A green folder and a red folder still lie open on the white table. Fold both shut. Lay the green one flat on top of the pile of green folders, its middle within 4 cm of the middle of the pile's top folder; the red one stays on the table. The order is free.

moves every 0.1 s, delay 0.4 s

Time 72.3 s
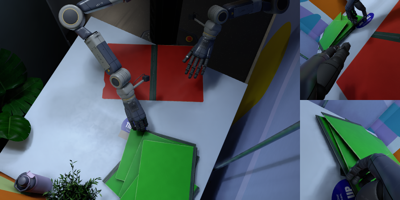C571 R492829337509598481544479413040t515520624i521575625m504575625r487575622l472577609e426752421 L558815404494598481542520589029t555396574i526357597m504347602r482355597l460377585e645784464

R500500501 L541476480495486502500
L541477480495486501500
L539480481495487501500
L535483483495488501500e504495504
L527487487496490501500
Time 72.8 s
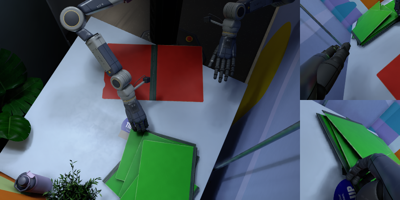C571 R493831337509598481544479413040t515520624i521575625m504575625r487575622l472577609e427753420 L580800393498596472517528594029t555396574i526357597m504347602r482355597l460377585e651778471

L518491492498493501500
L510495496499496500500
L503498499
hold
hold
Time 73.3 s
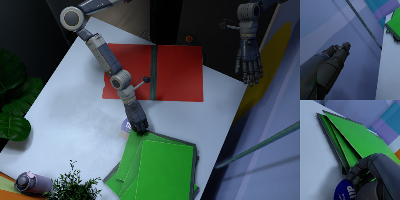C571 R492831337509598481544479413040t515520624i521575625m504575625r487575622l472577609e427753420 L600789382503593464493536593029t555396574i526357597m504347602r482355597l460377585e654776474

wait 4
R501500500
R502500498
R503501496
R503502494
R503508494m500503503 L500500501
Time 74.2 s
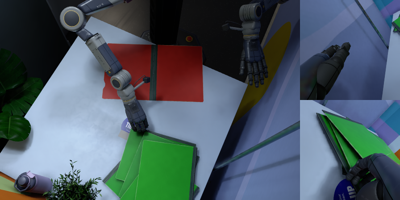C571 R492831337509598481544479413040t515520624i521575625m504575625r487575622l472577609e427753421 L602788380504593463490537592029t555396574i526357597m504347602r482355597l460377585e654776474

R505510493m500505503
R506510494502501500500i500505501m500508504
R507511496503502500500m500511505
R509511498503502500500i501508502m501511506
R510510500502502501500m501512506 L499500499
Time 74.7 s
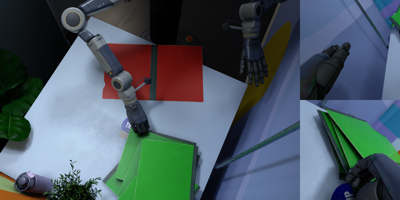C571 R494829334509597479544478413033t515520624i521569624m504566621r487575622l472577609e428753418 L602788381504593463490537592029t555396574i526357597m504347602r482355597l460377585e654776474

R512510501502503501500i501508501m501513506
R513511501503503500500i500507500m501513506
R515511501503503500500m501513507
R516510502503503500500
R516510502503503500500i499500500m501513507
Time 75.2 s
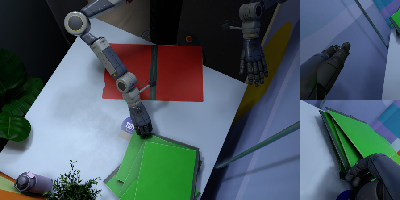C571 R498830332508597479541478411037t515520624i522573626m504570621r487575622l472577609e430758417 L602788381504593463490537592029t555396574i526357597m504347602r482355597l460377585e654776474

R516510502503503500500i500496500m501512506
R517510502504503500500
R517511502504503500500i500497500
R517511502504503500500m501510504
R517511502504503500500m501509504
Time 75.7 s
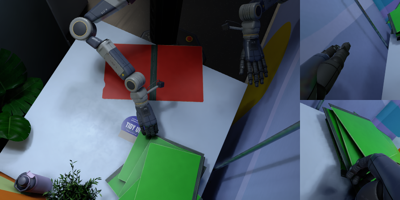C571 R504830331506598479534478409042t515520624i521579626m504575625r487575622l472577609e434767417 L602788381504593463490537592029t555396574i526357597m504347602r482355597l460377585e654776474

R517512502504503500500m501508503
R517512502504503500500m501507503
R517512502504503500500m501506503e514505489
R516512502504502500500
R513512501504501500500m502504502
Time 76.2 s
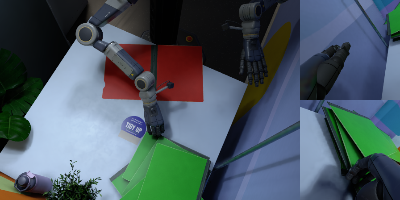C571 R512830331505598480527479406041t515520624i521575626m504577627r487575622l472577609e440773414 L602788381504593463490537592029t555396574i526357597m504347602r482355597l460377585e654776474

R510512502504501500500m502503502
R506511506m502503502
R503509509m502502502
R501507510
R500505511m502498501
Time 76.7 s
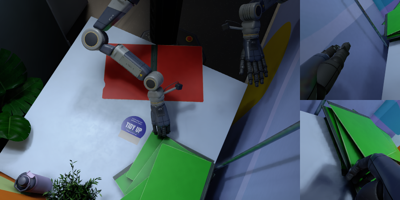C571 R518830331503598480522480405042t515520624i521575626m503578627r487575622l472577609e445776410 L602788381504593463490537592029t555396574i526357597m504347602r482355597l460377585e654776474

Rm502494500 L500499501
Rm500495499
Rm499496498
R500499502 L500499502
hold
